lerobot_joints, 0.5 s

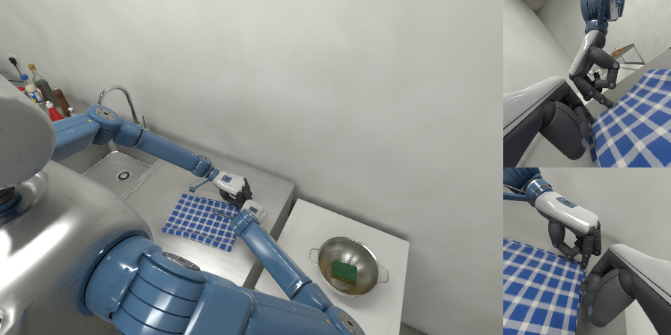R joints 27 45 -65 114 9 -58 77, 606 -127 79, 4 22 -97, 100 0 4, 0, tips 30 62 114, 24 68 177, 9 62 106, -14 57 94, -31 55 85. L joints 69 22 -116 71 8 32 54, 673 -93 82, 0 -50 -87, -1 87 -50, 0, tips 30 -63 114, 24 -69 177, 9 -62 105, -15 -58 94, -31 -55 85. Torso joints 636. Camera -10 -437 1149, 63 29 -72, 45 -89 3
{"right_j1.pos": 26.8, "right_j2.pos": 45.5, "right_j3.pos": -65.1, "right_j4.pos": 114.4, "right_j5.pos": 8.8, "right_j6.pos": -57.9, "right_j7.pos": 76.6, "right_grip.pos": 0, "right_thumb_x.pos": 30.0, "right_thumb_y.pos": 62.4, "right_thumb_z.pos": 114.0, "right_index_x.pos": 24.3, "right_index_y.pos": 68.5, "right_index_z.pos": 176.8, "right_middle_x.pos": 8.9, "right_middle_y.pos": 61.6, "right_middle_z.pos": 105.6, "right_ring_x.pos": -14.0, "right_ring_y.pos": 56.8, "right_ring_z.pos": 94.1, "right_little_x.pos": -31.4, "right_little_y.pos": 54.9, "right_little_z.pos": 85.2, "left_j1.pos": 68.6, "left_j2.pos": 22.3, "left_j3.pos": -116.2, "left_j4.pos": 71.1, "left_j5.pos": 8.3, "left_j6.pos": 31.6, "left_j7.pos": 54.1, "left_grip.pos": 0, "left_thumb_x.pos": 30.0, "left_thumb_y.pos": -62.7, "left_thumb_z.pos": 114.1, "left_index_x.pos": 24.3, "left_index_y.pos": -68.5, "left_index_z.pos": 176.9, "left_middle_x.pos": 8.6, "left_middle_y.pos": -61.7, "left_middle_z.pos": 105.3, "left_ring_x.pos": -14.6, "left_ring_y.pos": -57.5, "left_ring_z.pos": 94.4, "left_little_x.pos": -31.2, "left_little_y.pos": -54.9, "left_little_z.pos": 84.6, "t1.pos": 636.3}

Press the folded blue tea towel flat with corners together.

{"right_j1.pos": 27.0, "right_j2.pos": 45.8, "right_j3.pos": -65.0, "right_j4.pos": 115.0, "right_j5.pos": 9.5, "right_j6.pos": -58.5, "right_j7.pos": 76.4, "right_grip.pos": 0, "right_thumb_x.pos": 29.6, "right_thumb_y.pos": 63.0, "right_thumb_z.pos": 113.9, "right_index_x.pos": 23.3, "right_index_y.pos": 71.5, "right_index_z.pos": 177.8, "right_middle_x.pos": 8.8, "right_middle_y.pos": 61.3, "right_middle_z.pos": 106.3, "right_ring_x.pos": -14.2, "right_ring_y.pos": 56.5, "right_ring_z.pos": 94.5, "right_little_x.pos": -31.5, "right_little_y.pos": 55.0, "right_little_z.pos": 85.2, "left_j1.pos": 71.4, "left_j2.pos": 25.2, "left_j3.pos": -116.8, "left_j4.pos": 75.8, "left_j5.pos": 8.0, "left_j6.pos": 30.5, "left_j7.pos": 55.4, "left_grip.pos": 0, "left_thumb_x.pos": 30.6, "left_thumb_y.pos": -62.6, "left_thumb_z.pos": 114.3, "left_index_x.pos": 23.9, "left_index_y.pos": -68.9, "left_index_z.pos": 177.2, "left_middle_x.pos": 8.6, "left_middle_y.pos": -61.7, "left_middle_z.pos": 105.3, "left_ring_x.pos": -14.6, "left_ring_y.pos": -57.6, "left_ring_z.pos": 94.3, "left_little_x.pos": -31.0, "left_little_y.pos": -54.9, "left_little_z.pos": 84.5, "t1.pos": 636.1}
